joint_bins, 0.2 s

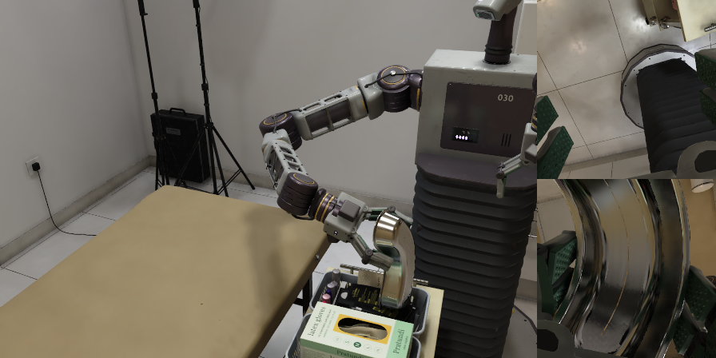R joints 59 55 -60 95 139 -59 136, 594 -110 981, 1 95 -31, -88 16 45, 85. L joints 103 46 -80 115 -73 103 -108, 456 128 1065, 0 0 -100, 0 -100 0, 112. Torso joints 255. Camera 1483 61 1596, -79 -41 -46, -44 90 -4

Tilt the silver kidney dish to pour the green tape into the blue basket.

128 128 128 128 128 128 128 172 128 128 128 128 128 128 128 255 128
